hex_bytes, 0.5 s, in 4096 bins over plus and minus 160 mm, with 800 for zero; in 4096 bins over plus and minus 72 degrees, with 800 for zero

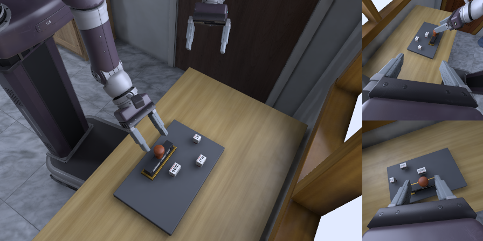R -36 634 373, 53 71 -47, -66 -1 -75, 60. L 107 519 633, -11 61 -78, -95 16 26, 94. Base. Camera 1546, 5 82 57, 100 -6 0

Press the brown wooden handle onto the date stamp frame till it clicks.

9058005238057FF7FF5B87FF7FF800800800800000800800800
